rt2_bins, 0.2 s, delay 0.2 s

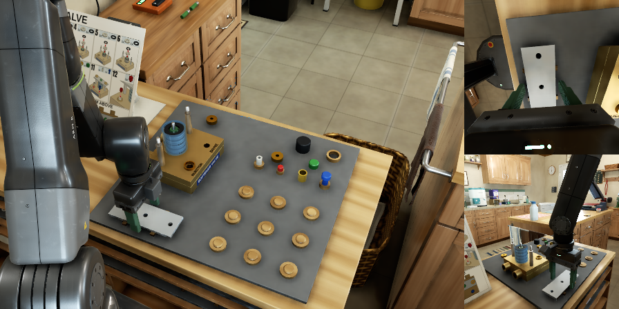R 363 92 862, 0 0 -100, 100 5 0, 69. Base. Camera -120 -365 1677, 63 32 -71, 44 -90 -1

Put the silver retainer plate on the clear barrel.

0 128 128 128 128 128 128 148 128 128 128
